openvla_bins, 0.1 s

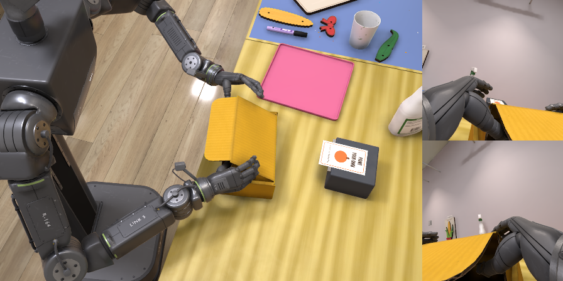R 82 52 1133, 52 -47 71, 79 -6 -62, 58, tips 13 4 105, 17 74 105, 3 75 105, -9 66 102, -20 77 91. L 93 -109 1221, 36 91 -23, -83 42 36, 81, tips 13 11 103, 18 -89 104, 3 -89 105, -10 -87 104, -21 -84 88. Base. Camera 1091, 0 -57 -82

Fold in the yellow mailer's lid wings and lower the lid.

128 128 128 128 128 128 183 128 128 128 128 128 128 128 128 128 128 129 128 128 128 128 129 113 125 126 128 118 255 128 128 128 128 128 128 128 128 128 128 128 128 128 128 128 128 128 128
